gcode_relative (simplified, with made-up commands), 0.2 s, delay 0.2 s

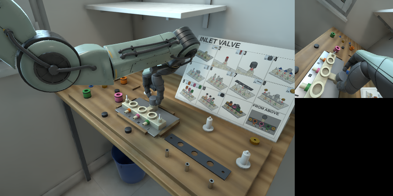R 426 -434 85, 0 -1 -100, 89 46 0, 23, tips 19 27 149, 19 86 150, 8 52 89, -14 49 80. Base. Camera -176 -351 448, 85 -8 -52, -11 -99 -2

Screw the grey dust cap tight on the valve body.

G91 G1 X0.0 Y0.0 Z0.0 A0.0 B0.0 C0.9 S18.0
M100 (thumb) 0.2 -3.5 0.1
M100 (index) 0.4 -3.3 0.1
